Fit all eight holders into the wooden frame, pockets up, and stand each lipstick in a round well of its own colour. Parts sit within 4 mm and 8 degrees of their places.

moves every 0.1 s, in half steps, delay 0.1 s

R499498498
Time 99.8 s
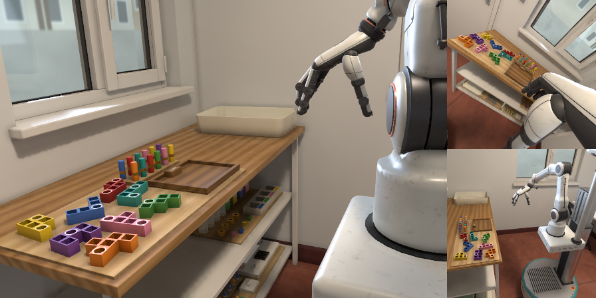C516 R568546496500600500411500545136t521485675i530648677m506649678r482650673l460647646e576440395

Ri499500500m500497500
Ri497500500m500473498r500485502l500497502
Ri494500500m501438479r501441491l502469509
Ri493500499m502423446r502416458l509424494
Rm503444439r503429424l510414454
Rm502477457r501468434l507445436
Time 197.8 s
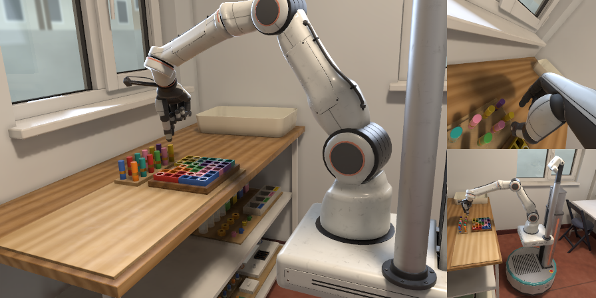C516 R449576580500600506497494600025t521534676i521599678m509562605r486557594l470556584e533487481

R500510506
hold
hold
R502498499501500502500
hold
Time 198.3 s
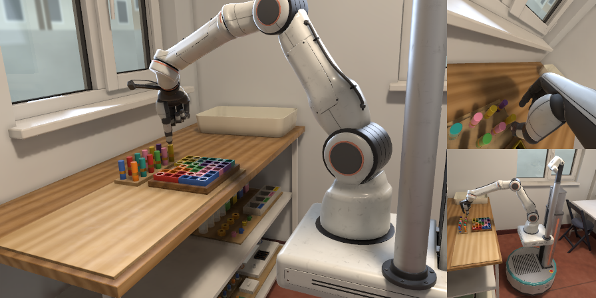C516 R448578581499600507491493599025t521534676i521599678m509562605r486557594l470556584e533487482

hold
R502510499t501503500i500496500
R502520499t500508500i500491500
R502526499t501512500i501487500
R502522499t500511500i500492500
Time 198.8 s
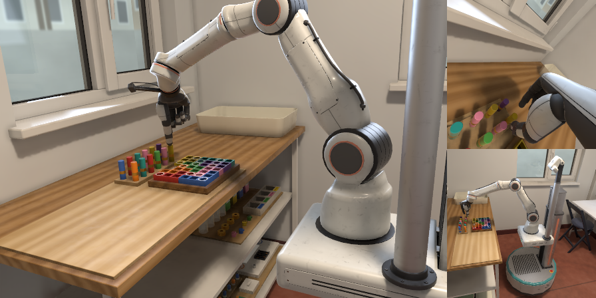C516 R448581581499600507491493599017t521539677i522593678m509562605r486557594l470556584e533487482

R502520499t500504500i500494500
R502516499t500503500
R502512499t500500499i501496499
R502508499t500506499i501492498m500500498r500500498l500500498
Rt501510497i502488496m500499495r500500496l501500496
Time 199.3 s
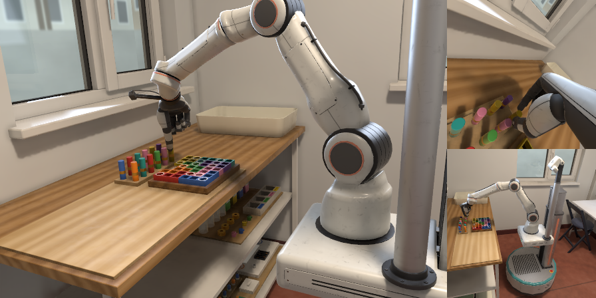C516 R448586581499600507491493599006t522546676i522584678m509562605r486557594l470556584e532488483

Rt501512497i502488497r500500496
R503500500t501512497m500500495r500500496l501501496
Rm500500495r500500496l501501496
R502498499i501489496r500500496
R502486499t501510497i501490496m500500496r500501496l500501497
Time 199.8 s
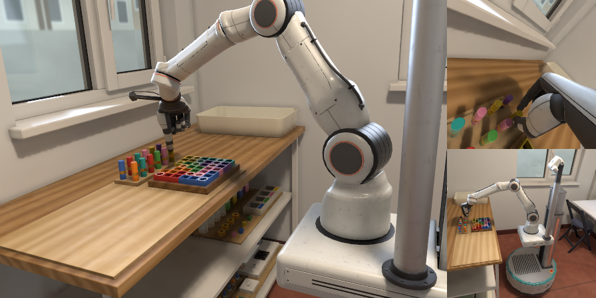C516 R448586581499600507491493599003t522548676i523583678m509562597r486557587l470557578e532488483

R504470499497500500500t501508498i501492497m500500496r499501496l500501497
R518456493494500500500i501493498m500500496r499501496l500501497
R538450486492500499500t501511497i501491497m500500496r499501497l500501497
R561456476489500499500t501512497i502489497m500501497r500501497
R576460471485500498500m500501497r500502498l500501498
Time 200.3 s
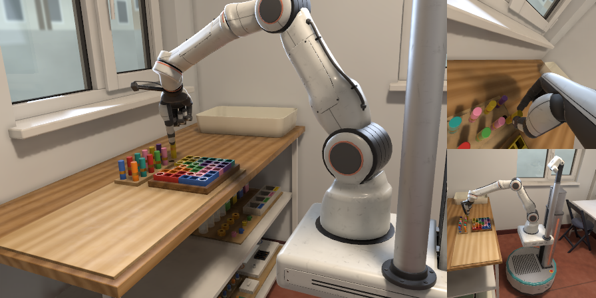C516 R454577579499600503491497600004t522548676i522583678m510562592r486558581l469558574e539483479

R579474468482502497500m500502498l500501499
R573486471483502499500
R554506480487500498500t501509497i501491497r499502499
R533520487490500498500t501508498i501492498
R513518494t501507498i501493498
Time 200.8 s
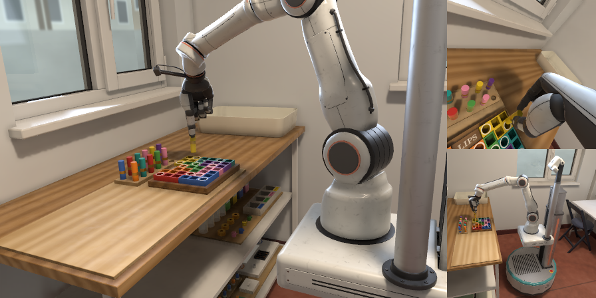C516 R471574571500600490491510599005t522548676i523583678m510564589r486560580l469560572e548479474

hold
R502498499t501507498
Rt501506498i501494498
R502500499i500494498m499500501
R501504502502500499500r500500501l501499501
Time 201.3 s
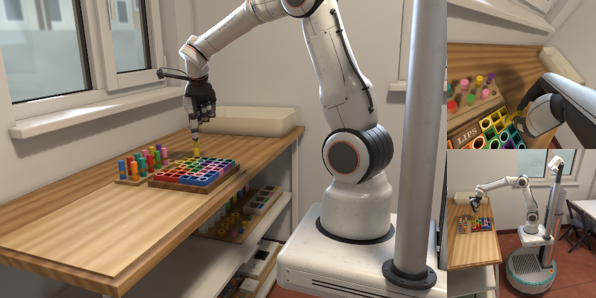C516 R472576570500599489492511599005t522547676i523583678m510564589r485561579l469560572e548479474

R500508503t501510497i501491497
R500510503t501512497i502489497
R501508504503500500500i502488496m500500499r500501499
R502506496511500501500t501512497l500501499
R502504485518500503500
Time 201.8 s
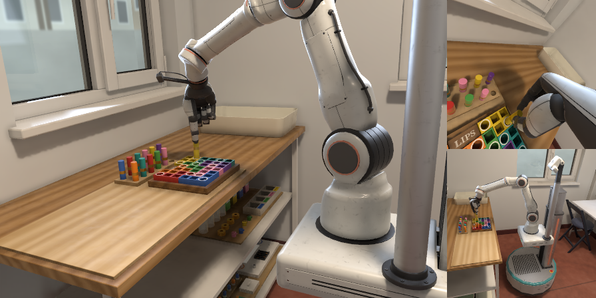C516 R472579571501600492492508599004t522548676i523583678m509564589r486561580l469559573e548479474

R502502485514500501500t501511497
Ri502489497
hold
hold
R502506490511500501500t501510498i501490497
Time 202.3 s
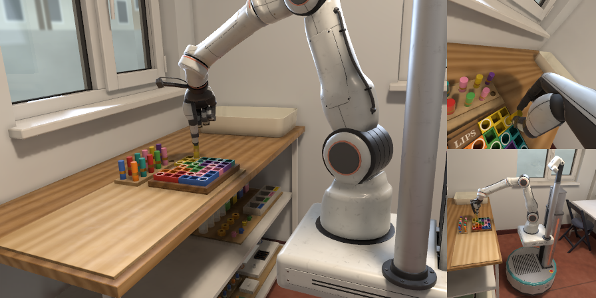C516 R472579570501600499492501600004t522548676i523583678m509564589r486561580l469560572e549478472

R503516482521500500500t500507498i500493497
R501518483516500500500t500502499i500497499
R500514494t500499500i500501500
R503508500t500499500
R503504500t500499500i500502500
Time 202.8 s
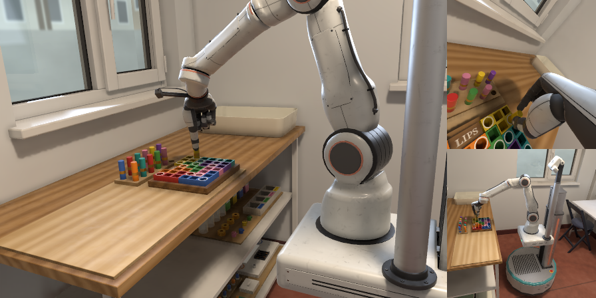C516 R472583568501600509492492599007t522546676i523584678m509564589r486561579l469560572e550477469

Rt500498500i500502500
R502498499t500497500i500504500
R502492499m500500501r500500501l500500501
R502488499t500499500i499503500m500500503r500500504l500500504
R502480499m500498510r500497508l501497507
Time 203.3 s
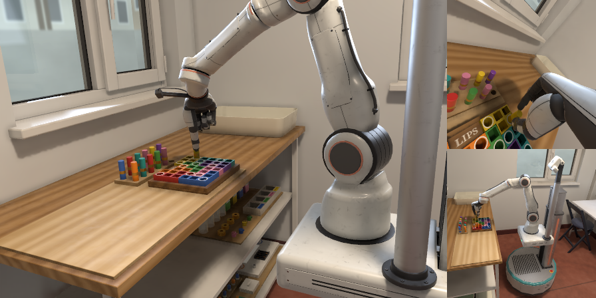C516 R472582568501600508492492599012t522543676i523589678m509564590r486561581l468560573e550477469

R497470500500498500500t500498500i499503500m500499506r500495507l502496508
R476466503500492500500t500493500i499508499m500499510r500497507l501497506
R453468507498486501500t499491500i499508499m500500508r500499506l500500502
R430480508498480501500t500493500l500500503
R417488511498476501500t500497500r500500503
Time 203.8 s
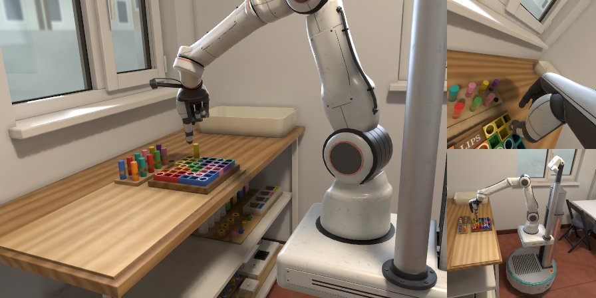C516 R462575569500600508482492598024t521535676i521598677m509562604r486557592l469556582e548478470

R414498511498476501500m500500502
R421504510498478504500r500500501l501499501
R444514506498484504500
R467518505500490503500l501500501
R486514502
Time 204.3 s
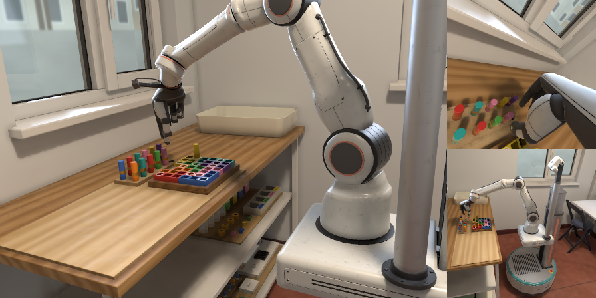C516 R444577572499600506466494594025t521534676i521599677m509562606r486557594l470555584e538483477

hold
hold
hold
R502508499t500502500
R502520499t500508500i500494500
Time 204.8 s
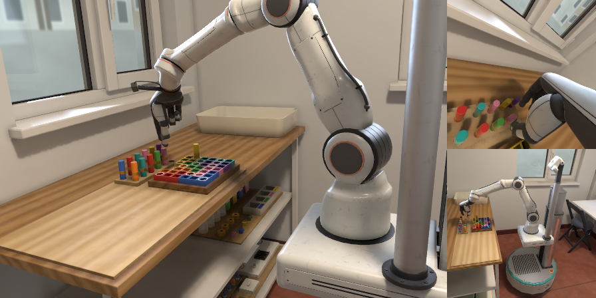C516 R444579572497600506466493594024t521535676i521599677m509562606r486557594l470556585e538483478

R502526499t500511500i500490500
R503522500t500511500i500490500
R503518500501500502500t500501500i500496500
R502516499t500503499i500497499m499500499r500500499l500500499
R502514499t500500501i500499500m499500500r499500500l500499500
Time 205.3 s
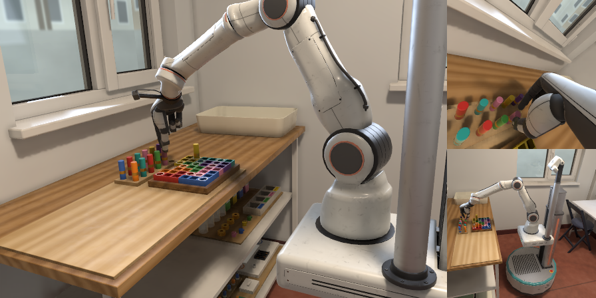C516 R444585572497600506466493594010t521545676i522589677m509562605r486557594l470556585e536484479

R502510499t500503501i500497501r499500500l500499500
Rt500503500r500500501l500500501
Rt500502499i500499500r501500500
Rt501506498i501495498m500500499r501500499l501501499
Rt500511497i501491497m500500495r500500496l501501496
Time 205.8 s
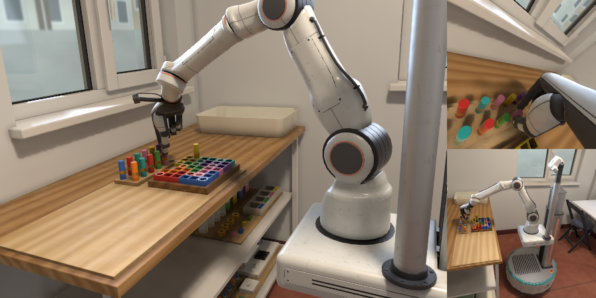C516 R444587572497600507466493594005t522548676i522586678m509562605r486557594l470555585e536484479

Rt501514497i502488497r500500496
R500490500m500500495r500500496l501501496
R500476500m500500496r500500496l501501496
R509460495m500500496r500500496
R524448487497500500500t501510497i501491497m500500496r500501496l500501497
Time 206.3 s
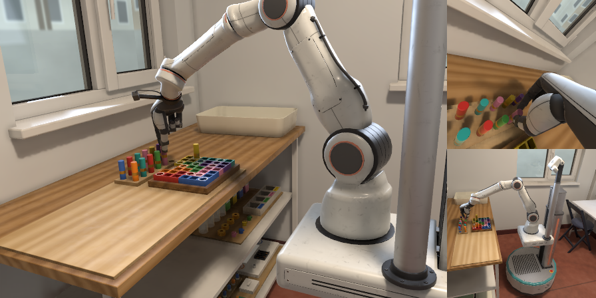C516 R444582572497600507466493594002t521550677i523585678m509563598r486557587l470557578e538483478

R543448476493500498500t501508498i501493498m500500496r500501496l500501497
R565460465492500497500t501506498i500494498m500500496r499501496l500501497
R580472454492500497500i500495498m500500496r499501496l500501497
R587480451489500496500t501505499m500501496r499502498
R587488451488500495500t501507498i501494498m500501498
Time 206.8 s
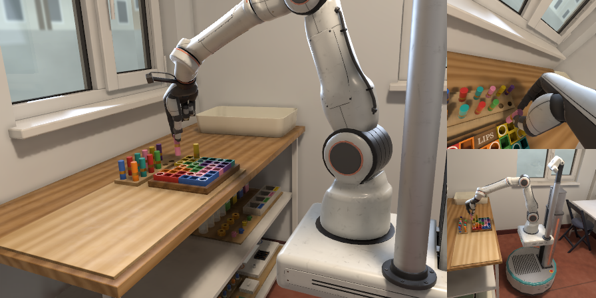C516 R461573561498600500466499594003t522550676i522585678m509563592r486558582l469559574e552476467

R587494451488500495500t501510497i501491497r500502499
R583496452489500494500t501513496i501489497m500500499l500500499
R580502454489500494500i502489497m500500498r500502498
R563512463490500495500
R543522476493500495500
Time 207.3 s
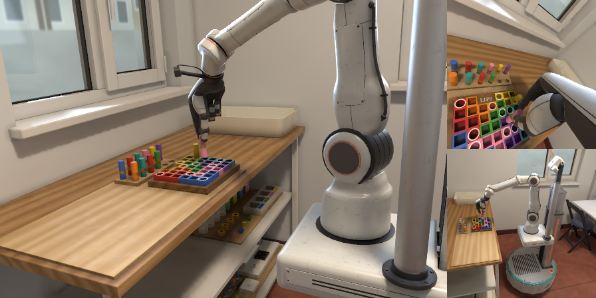C516 R482573549501600492466508594003t522550676i523585678m509564590r486561580l469559573e566473455

R524522487
hold
hold
hold
R502506499497500500500
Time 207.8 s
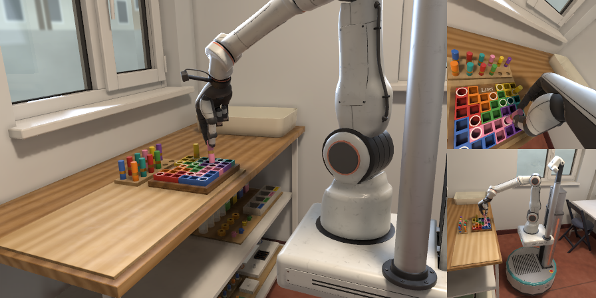C516 R485576547503599490466510594003t522551676i523585678m509564589r486561580l469559573e567473455

R503512497
R501512502497500500500
R501508504500500500500
R503506497508500503500
R507506486517500507500
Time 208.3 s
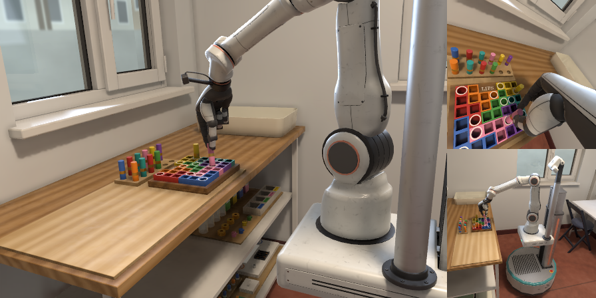C516 R486579547502600491466509594003t522551676i523585678m509564589r486561580l469559573e567473455

R504502486515500505500
hold
R500500500
hold
Rt502511497i501489497l500501499
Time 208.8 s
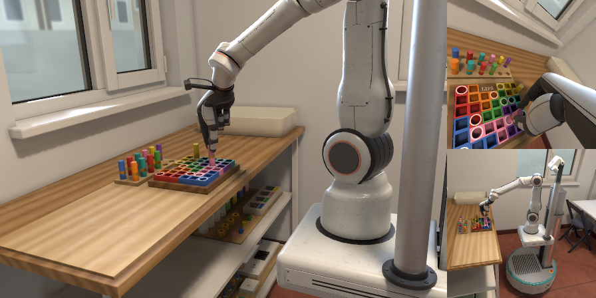C516 R486579546500600497466502594003t521551676i523585678m509564589r486561580l469559573e569473452

hold
R503504495505502503500
R507514486517502504500
R507520483521500506500t501506498i501494498
R502516487t500501500i500499500
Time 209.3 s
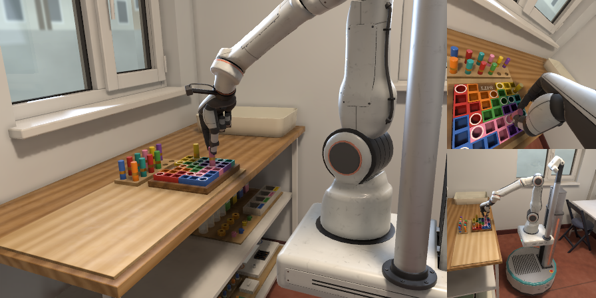C516 R487582545497600507467493594003t522550676i522585678m509564589r486561579l468560572e572473449

R502514496t500499500i500501500
Rt500499500i500502500
R500502500t500498500i500502500
Rt500497500i499502500
R500496500t500497500i499503500
